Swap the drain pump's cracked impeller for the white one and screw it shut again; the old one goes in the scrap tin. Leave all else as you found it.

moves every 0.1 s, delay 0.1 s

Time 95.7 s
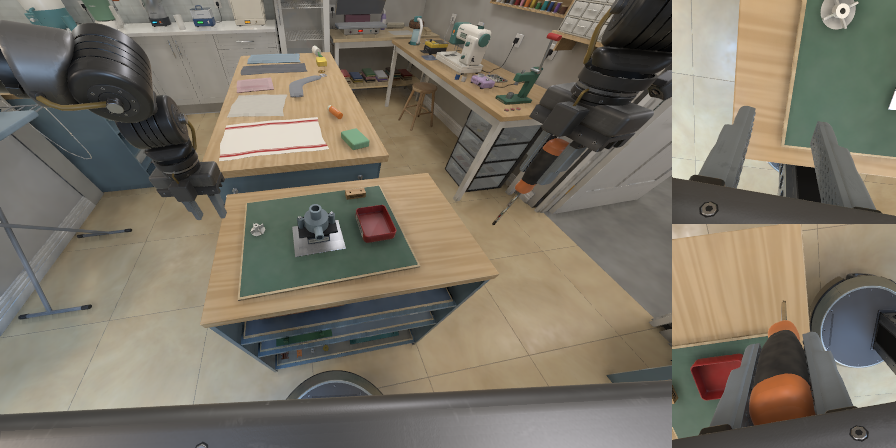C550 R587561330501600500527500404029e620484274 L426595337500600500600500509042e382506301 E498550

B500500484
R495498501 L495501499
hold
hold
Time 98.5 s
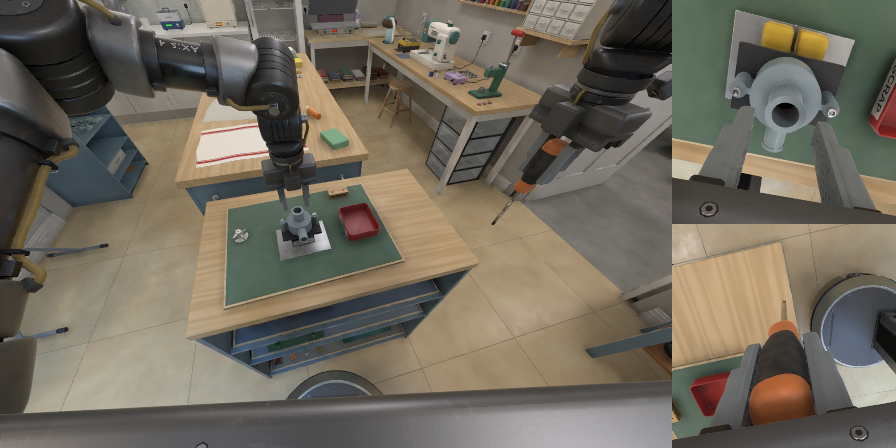C550 R587561330502600500527500404029e619484277 L473600350499600500596501528042e424511318 E498550

L501520500500500499500
L500526500
L499522501
L499514500
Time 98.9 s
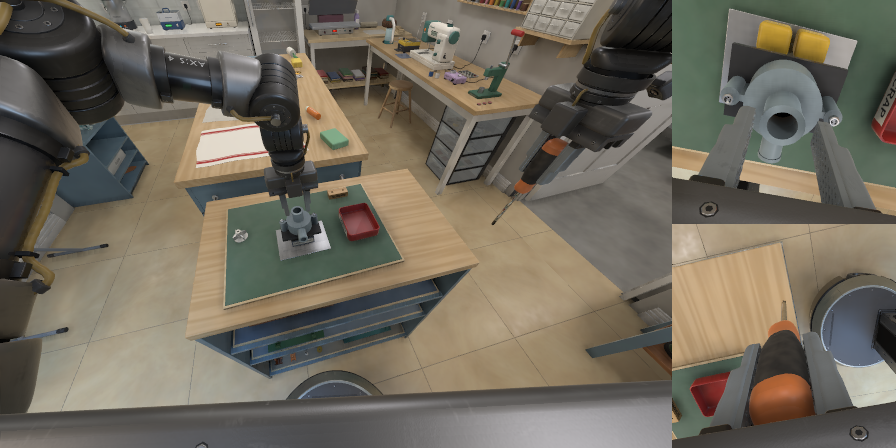C550 R587561330502600500527500404029e619484277 L473607350500600500596500528042e423517320 E498550

hold
hold
L500500499500500500460
L500500500500500500460
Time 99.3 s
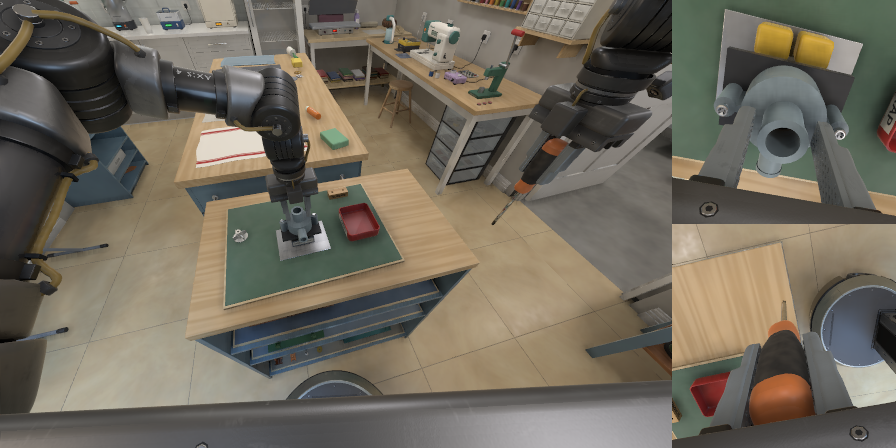C550 R587561330501600500527500404029e619484277 L473609350500600500596500528042e423518321 E498550

L500500500500500500460
L500500500500500500468
hold
hold
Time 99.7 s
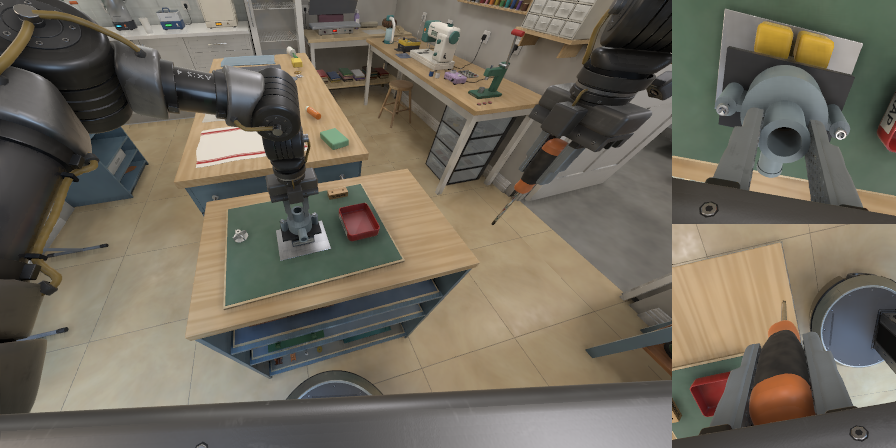C550 R587561330502600500527500404029e619484277 L473609350500600500596500528031e423518321 E498550

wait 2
L499499500
L499498500
L499497500
L499497499
L500497499
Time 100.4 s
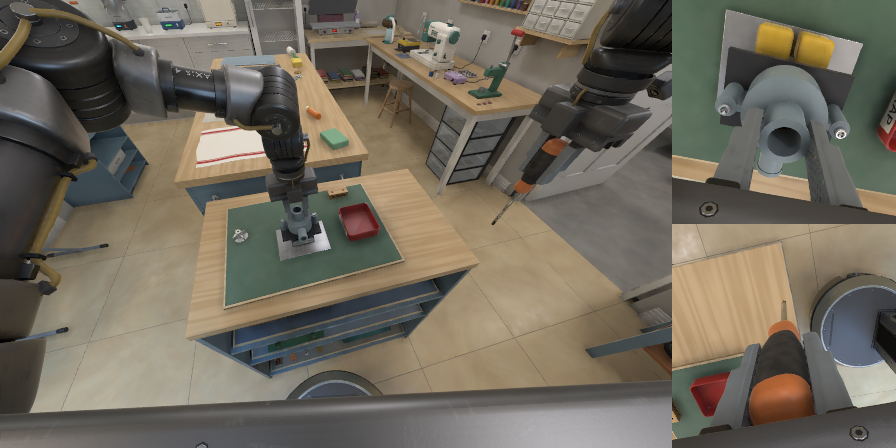C550 R587561330502600500527500404029e619484277 L473609350500600500596500528031e423517320 E498550

L500497499
hold
hold
L500499500
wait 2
L499498500
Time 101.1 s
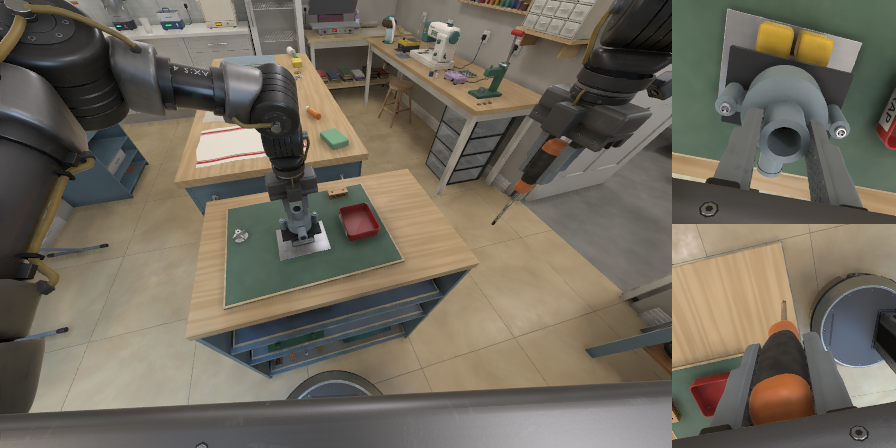C550 R587561330502600500527500404029e619484277 L473608350500600500596500528031e423517320 E498550

L499491500
L500483500
L500478499
L500479499
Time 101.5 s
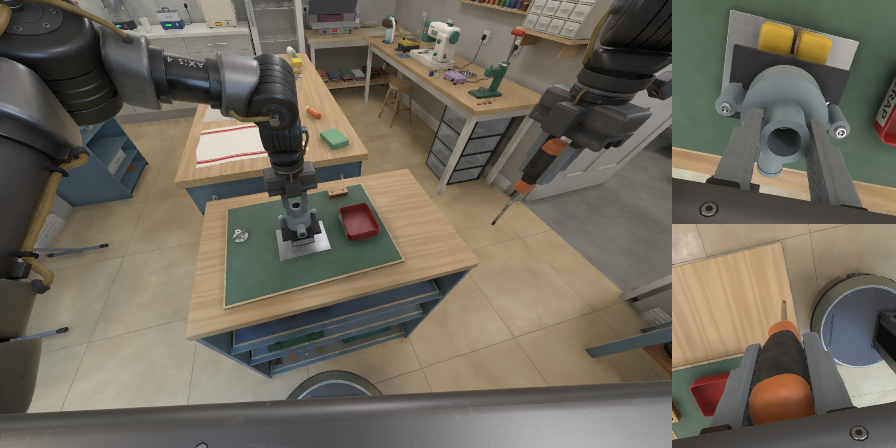C550 R587561330502600500527500404029e619484277 L473603350500600500596500528031e423513319 E498550

L500487499
hold
hold
hold
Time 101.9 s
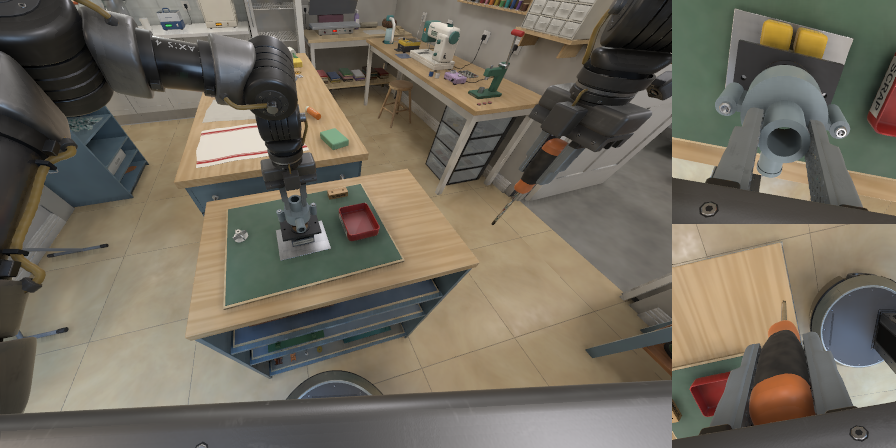C550 R587561330502600500527500404029e619484277 L473599350500600500596500527031e423511318 E498550

L500500500
hold
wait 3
L503500488
L507499475e497494497
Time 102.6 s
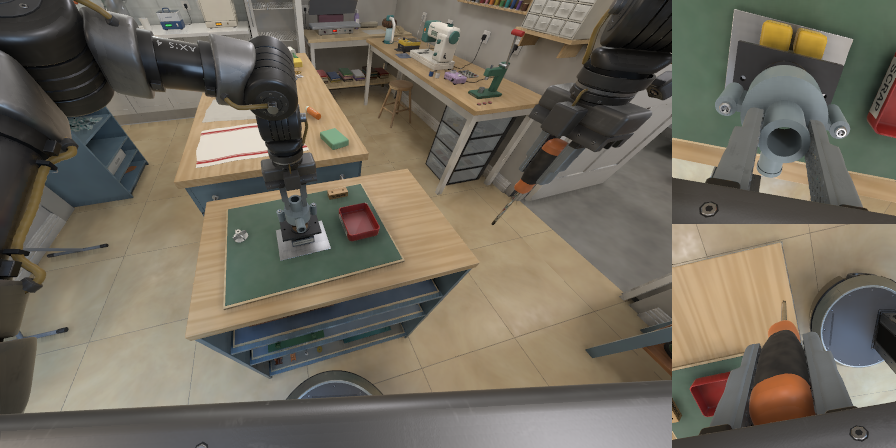C550 R587561330502600500527500404029e619484277 L473599350500600500596500528031e423511318 E498550

L511499461e497493496
L513500454e499494497
L514506452
L513514457
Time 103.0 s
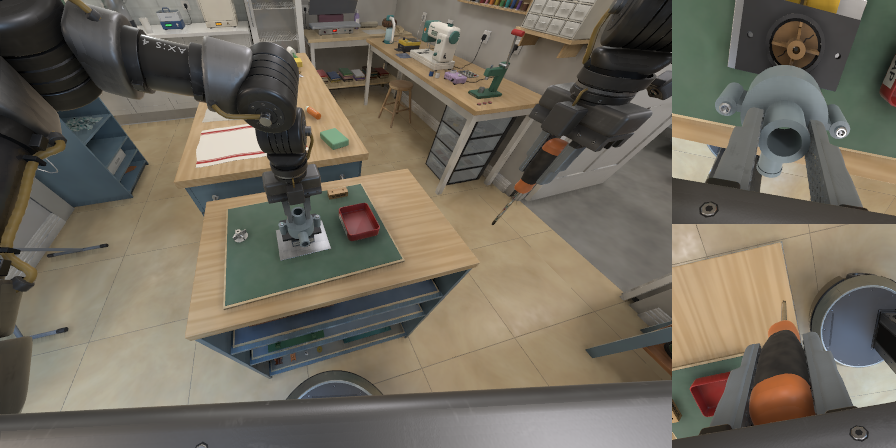C550 R587561330502600500527500404029e619484277 L477600335500600500596500528031e422509317 E498550

L509530472
L504543488500500500500
L500549497
L499545500
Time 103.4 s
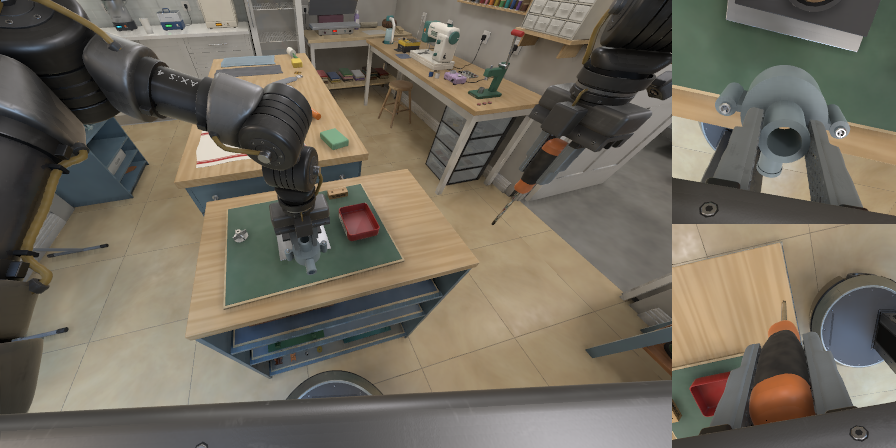C550 R587561330501600500527500404029e619484277 L480612325500600500596500528031e425520322 E498550

L500534500
L500522499
L500513500
L500510500500500500513
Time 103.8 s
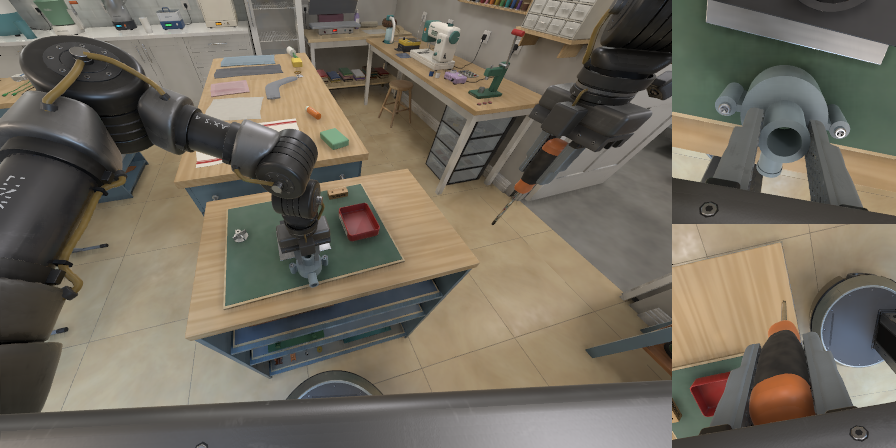C550 R587561330502600500527500404029e619484277 L480625325500600500596500528031e426528324 E498550

hold
hold
hold
hold
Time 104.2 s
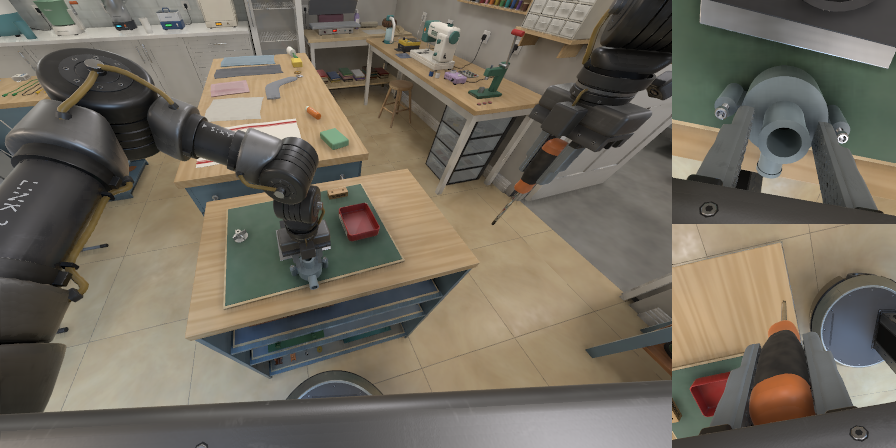C550 R587561330502600500527500404029e619484277 L480627325500600500596500528044e426529324 E498550

hold
L499485500e499485496
L498471503500500500488
L495463517
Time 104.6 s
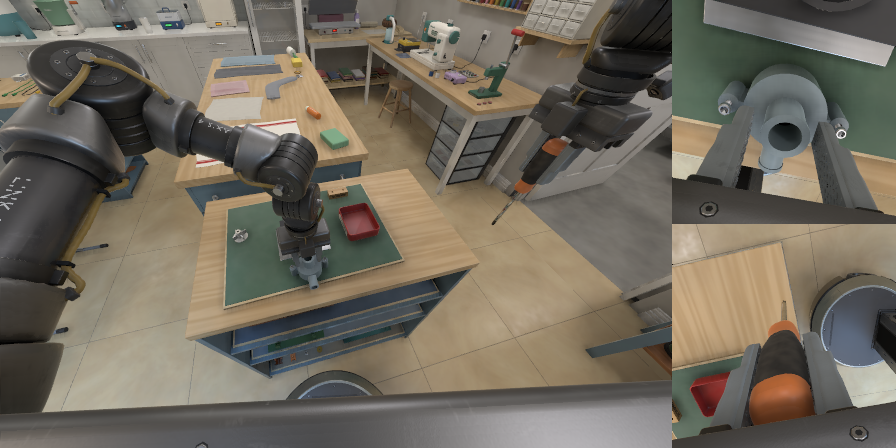C550 R587561330502600500527499404029e619484277 L480622325500600500596500527044e426524323 E498550

L491465532
L486472546
L485480551
L486488546
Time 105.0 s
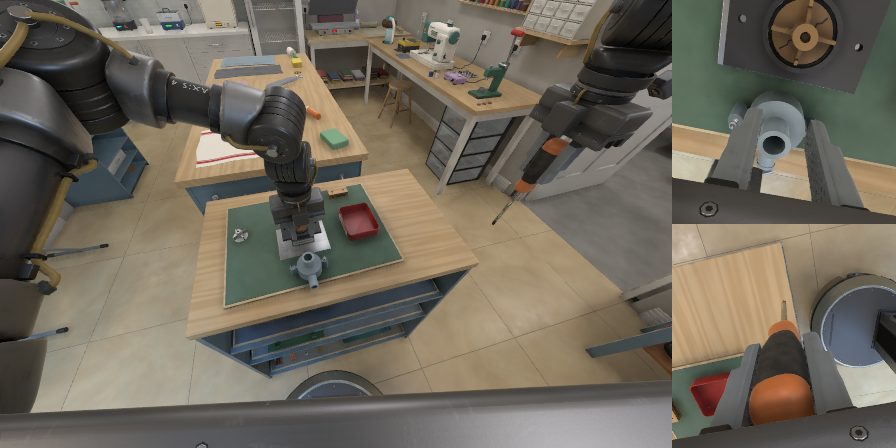C550 R587561330502600500527500404029e619484277 L476610341500600500596500527032e422518321 E498550

L490491535
L494495518
L498497506
hold
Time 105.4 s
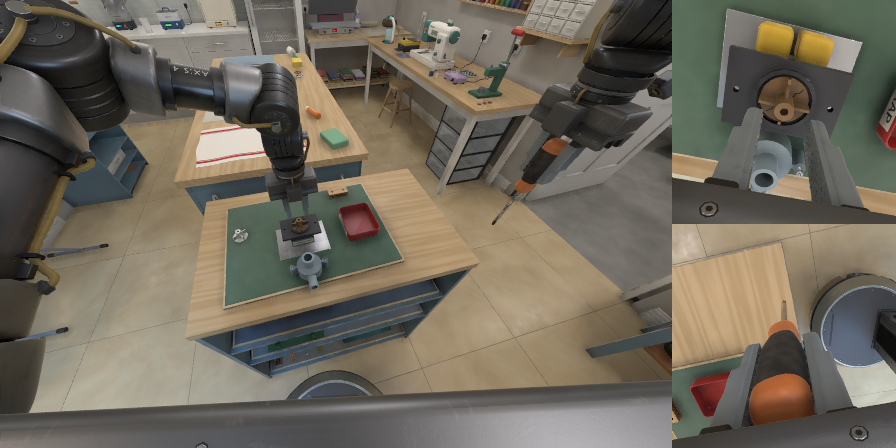C550 R587561330501600500527500404029e619484277 L473608350500600500596500527032e423517320 E498550

L500500500
hold
L500505500
L500513500
L500518499e502508503
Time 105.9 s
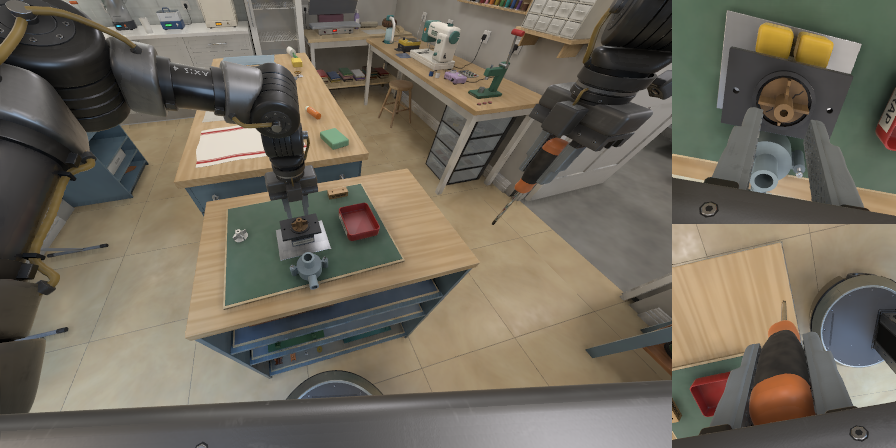C550 R587561330502600500527500404029e619484277 L473609350500600500596500527032e423518321 E498550

L500519500
L500514500
hold
hold
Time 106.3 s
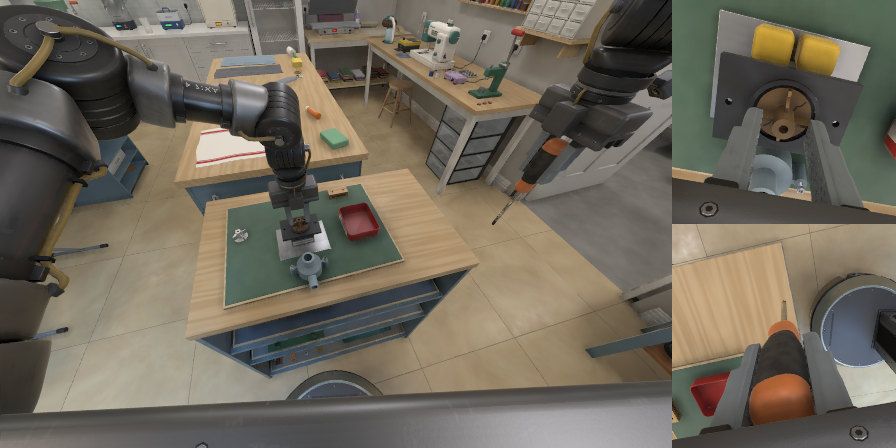C550 R587561330502600500527500404029e619484277 L473615350500600500596500527032e424521322 E498550

hold
L500500499500500500495
hold
L500500500500500500495
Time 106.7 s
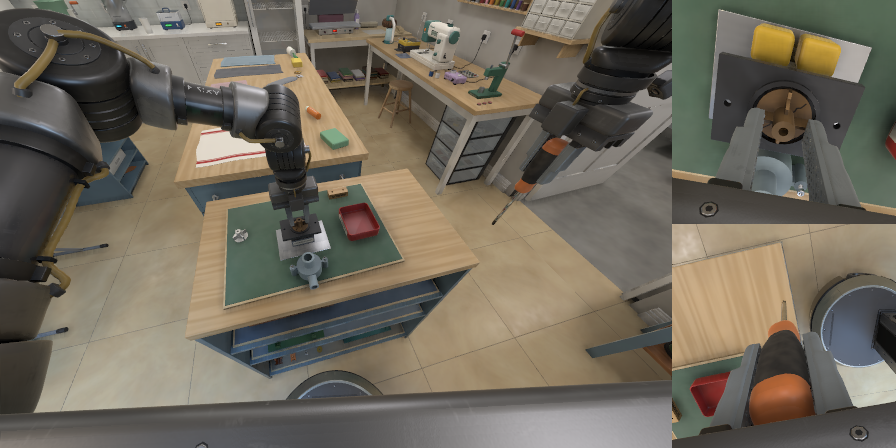C550 R587561330502600500527500404029e619484277 L473615350500600500596500527027e424521322 E498550

L500499500500500500495
L499499500500500500495
L499500500500500500495
L500500500500500500495
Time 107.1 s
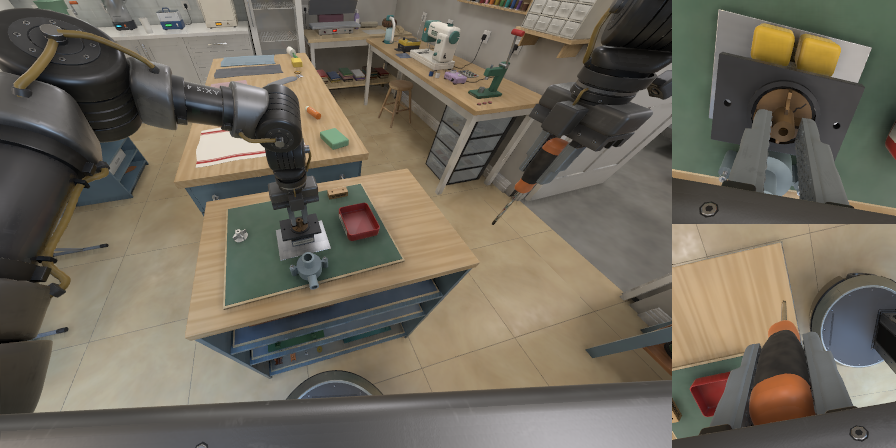C550 R587561330502600500527500404029e619484277 L473615350500600500596500527017e424521322 E498550

L500500500500500500495
hold
hold
L500500500500500500495
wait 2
L500491499
L501481500
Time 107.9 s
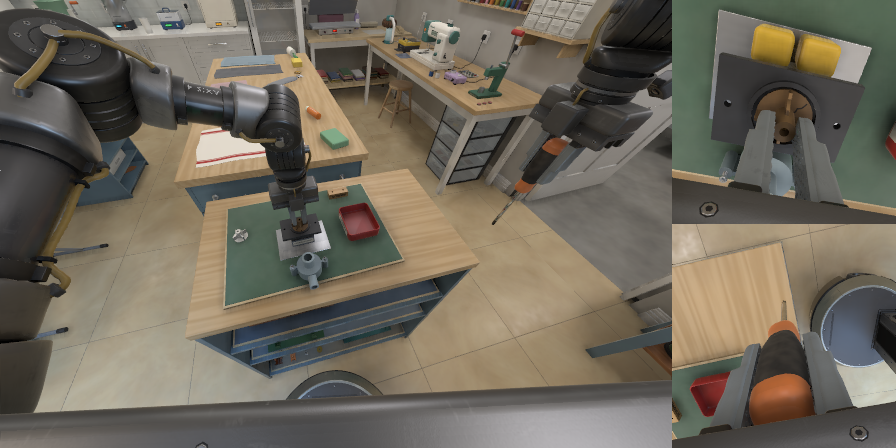C550 R587561330502600500527500404029e619484277 L473615350500600500596500527015e424521322 E498550

L505472501
L513471502
L529478505
L544490508
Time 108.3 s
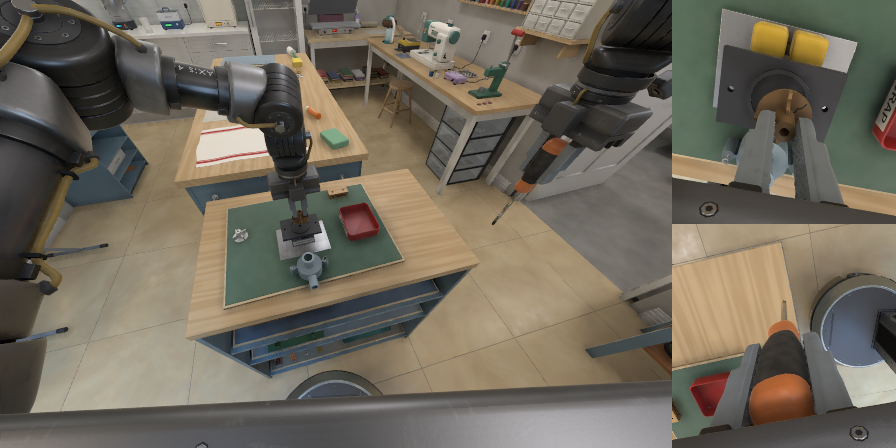C550 R587561330502600500527500404029e619484277 L476605351500600500596500527015e428515320 E498550

L555498510
L557500511
L556500511
L553502510
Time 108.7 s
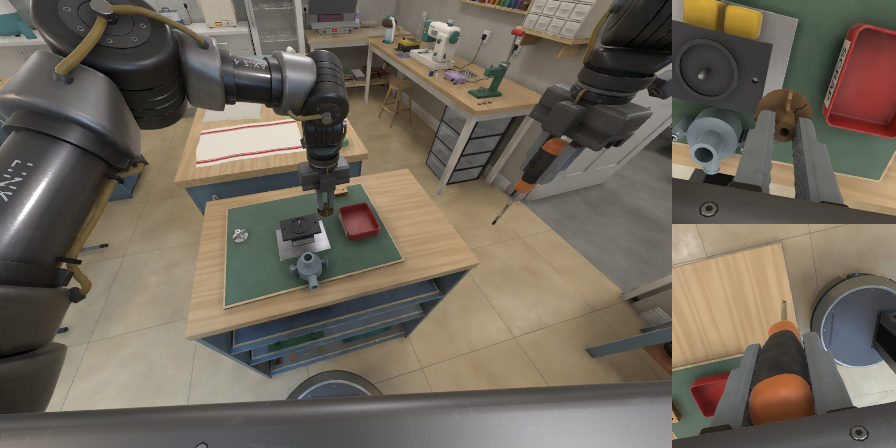C550 R587561330502600500527499404029e619484277 L497604354500600499596500527015e451518319 E498550

L545514508
L534526506
L518531504
L506528502
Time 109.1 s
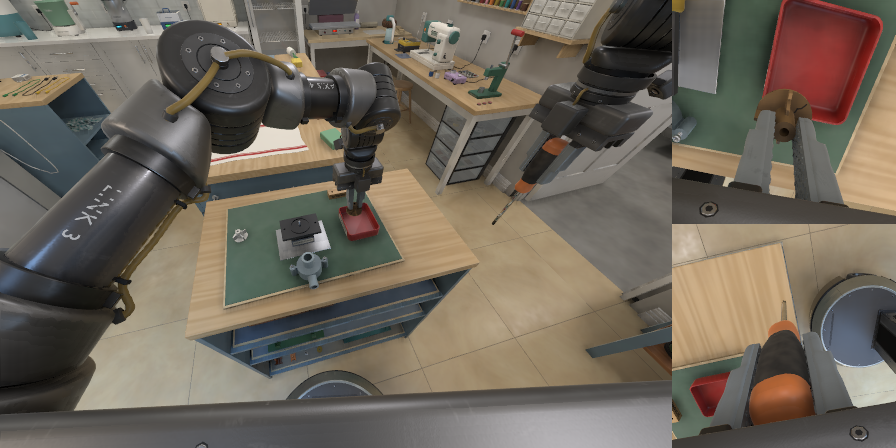C550 R587561330501600500527500404029e618484277 L513610358500600499596500527015e468527317 E498550

L500517501
hold
hold
hold
